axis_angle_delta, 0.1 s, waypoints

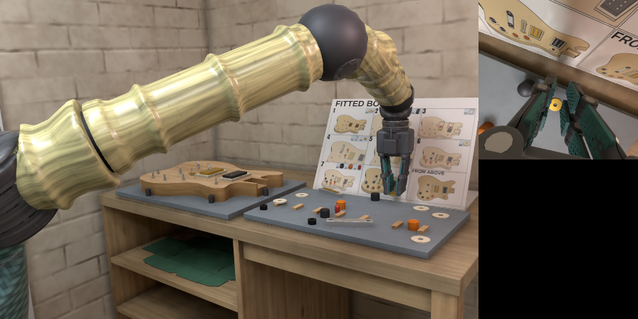R 889 -571 938, 1 1 -100, -7 -100 -1, 18. Camera -278 -815 1257, 84 51 -20, 50 -86 -6

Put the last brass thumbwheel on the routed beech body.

position: 0.2 3.6 5.0; gripper: 0.0
